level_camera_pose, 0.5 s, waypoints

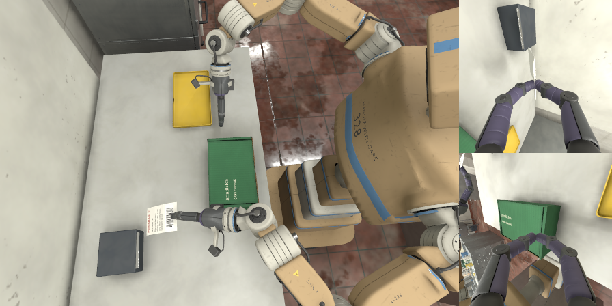R -23 718 401, -1 77 -64, -7 64 77, 0, tips 0 -6 145, 0 8 146. L -137 694 98, -92 38 10, -39 -92 -4, 0, tips 0 5 145, 0 -6 146. Base. Camera 867, 1 93 38, 100 -1 0
R494679350499577436493564577000t500500500i500500500 L466674275408538510461408496000t500500500i500500500 B500500500

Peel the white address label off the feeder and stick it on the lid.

Rt500503499i500497499 L488668295421560512439421495001t500474482i500538471
